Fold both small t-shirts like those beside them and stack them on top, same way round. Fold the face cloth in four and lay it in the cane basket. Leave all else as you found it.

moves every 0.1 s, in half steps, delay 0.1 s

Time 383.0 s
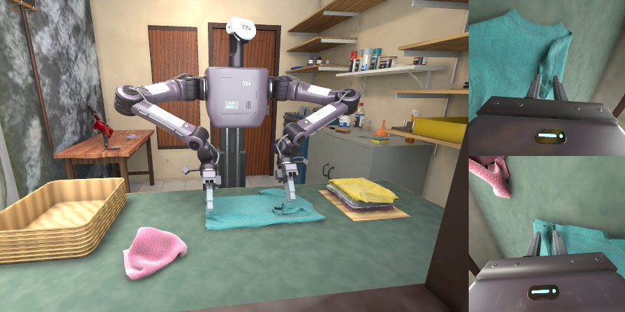C516 R481604447508584446489555583024e405512477 L557601462507584446511445417024e623513514

R494464546525500504500 L493466552524500503500e492488485
R492472551527500503505 L493472558527500503510
R492478553528500504500 L492476559530500503500e488478481
R495480554527500506506e513480488 L490480560530498503512e488464475
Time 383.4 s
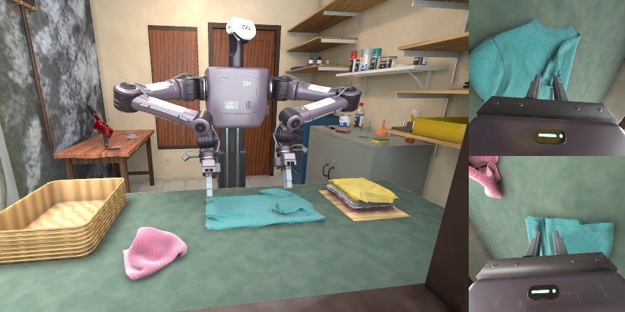C516 R479598456506592461487540591026e405509476 L555595472505592460512460409032e622510511

R495486554527500506500e515472487 L490486563530498503500e488456475
R493492555528500504500e510468491 L490494566528500504500e491452481
R493500558528500504500e510474491 L490502566527500503500e488466484
R494506559525502504500e513480491 L491508565527500503500e495490488
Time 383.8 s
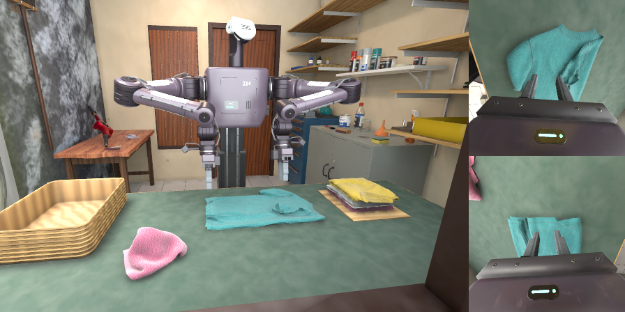C516 R478595468503598481486519597030e407503474 L553593486502598480514480403037e620501507

R495512554522500504500e510492491 L492516559524500503500e497506494
R495514542518500502500 L493518549520500504500e500510500
R497512532514500501500 L495516537513500502500
R496508522510500502500 L496512525508500500500
